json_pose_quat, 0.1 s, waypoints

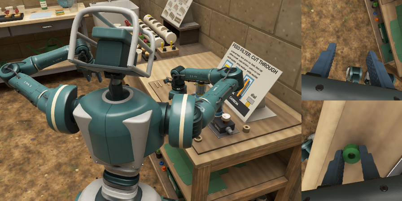R 491 -140 47, 0 1 -100, 93 -37 0, 26. L 406 272 235, 34 0 -94, 0 -100 0, 51. Base. Camera -613 -270 834, 81 20 -55, 22 -98 -4
{"right": {"position": [0.491, -0.140, 0.047], "rotation": [0.003, -0.829, -0.560, -0.002], "gripper": 0.026}, "left": {"position": [0.406, 0.272, 0.235], "rotation": [0.002, -0.985, -0.001, -0.172], "gripper": 0.051}, "base": [0.000, 0.000, 0.000]}

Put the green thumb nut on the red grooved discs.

{"right": {"position": [0.496, -0.165, 0.094], "rotation": [0.003, -0.796, -0.606, -0.002], "gripper": 0.017}, "left": {"position": [0.406, 0.272, 0.234], "rotation": [0.001, -0.985, -0.001, -0.174]}}
